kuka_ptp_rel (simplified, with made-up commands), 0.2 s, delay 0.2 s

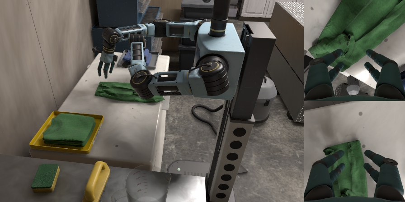R joints 78 34 -77 79 -110 85 -38, 599 -173 90, 22 0 -97, -13 -99 -3, 46, tips 18 -31 131, 19 31 131, -19 31 131, -19 -31 131. L joints 69 -9 -72 76 -115 99 33, 406 -144 87, 0 -9 -100, 69 -72 7, 52, tips 18 34 131, 19 -34 131, -19 -34 131, -19 34 131. Torso joints 695. Base. Camera 193 983 764, 10 -80 -59, -99 -13 1

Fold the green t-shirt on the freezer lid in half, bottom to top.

R: PTP_REL {A1 0.29, A2 1.90, A3 0.63, A4 1.86, A5 0.82, A6 1.50, A7 2.14}
R: GRIP(45.7)
L: PTP_REL {A1 -0.18, A2 2.33, A3 0.83, A4 3.88, A5 0.80, A6 1.31, A7 3.29}
L: GRIP(52.2)
